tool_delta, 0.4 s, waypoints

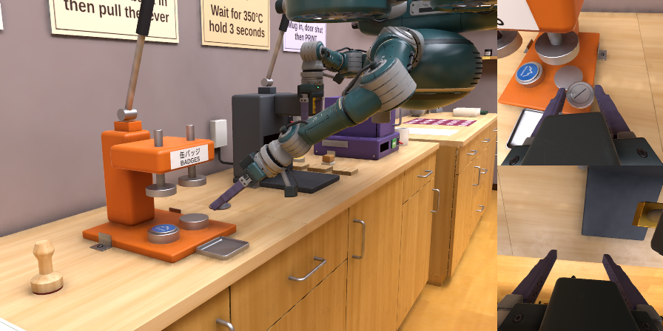R 185 162 1346, 0 100 0, 55 0 83, 80. L -67 282 1014, -72 64 26, 34 -1 94, 50. Camera 359, 0 19 98, 100 2 0

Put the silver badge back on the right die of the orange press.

R500500500 L520473547503500498490
